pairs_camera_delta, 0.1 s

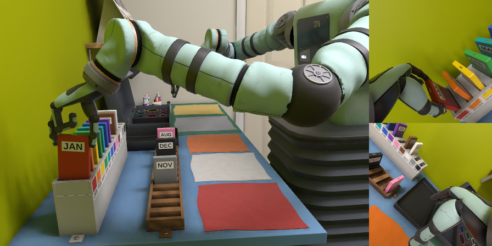R 15 -100 1054, 3 97 25, -100 5 -4, 81, tips 13 -10 103, 18 89 104, 3 90 105. L -201 32 549, -7 96 26, 100 6 7, 34, tips 11 -6 104, 12 -69 105, 5 -38 52. Base. Camera 345, -3 -97 -25

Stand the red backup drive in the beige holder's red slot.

R: position x=+0 y=+0 z=+0 thumb thumb_x=+0 thumb_y=+0 thumb_z=+0 | L: position x=+0 y=+2 z=+0 rotation rx=+0.0 ry=+0.3 rz=-1.1 grip=-15 thumb thumb_x=+2 thumb_y=-22 thumb_z=-2 index index_x=+2 index_y=+22 index_z=-4 middle middle_x=+0 middle_y=+0 middle_z=+0
